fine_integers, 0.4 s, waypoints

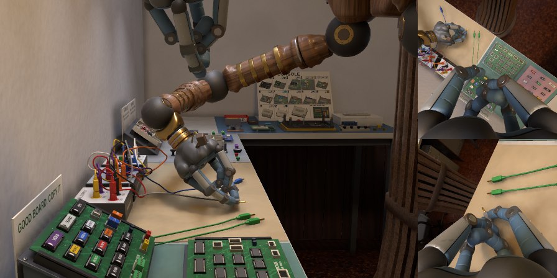R 454 55 30, -64 30 -70, 64 -30 -71, 0, tips 0 20 148, 14 1 176, 0 -25 106, -13 1 175. L 543 365 363, -23 -30 -93, -95 26 15, 0, tips 0 -20 148, 20 0 179, 0 24 107, -20 0 179. Base. Camera 581 1174 383, -6 -98 -18, -100 6 0
45372,5493,3028,-20458,-12927,5397,0,0,2028,14825,1363,89,17556,0,-2487,10557,-1274,100,17534,54338,36495,36346,17096,-21745,1339,0,0,-2032,14805,2006,-8,17888,0,2395,10686,-2013,-40,17917,0,0,0

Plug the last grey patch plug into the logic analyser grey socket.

45078,832,9984,-21067,-15793,4834,0,0,2600,14115,160,57,16808,0,-2568,11294,-71,89,16829,54296,36493,36358,17101,-21750,1339,0,0,-2578,14115,2022,5,17842,0,2536,11364,-2034,-16,17863,-5,-3,-2
